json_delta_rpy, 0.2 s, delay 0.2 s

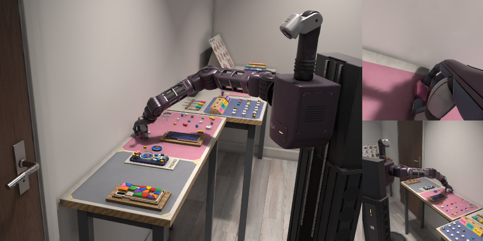R 515 -523 819, -1 1 -100, 48 -88 -1, 20, tips 14 17 91, 14 62 92, 5 36 62, -8 34 55, -18 33 50. Base. Camera 735 1097 1500, -23 -91 -34, -97 23 3

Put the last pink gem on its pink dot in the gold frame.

{"arm": {"grip": 0.16, "thumb": {"thumb_x": 1.0, "thumb_y": 4.9, "thumb_z": 0.4}, "index": {"index_x": 1.3, "index_y": -5.0, "index_z": 0.0}}}
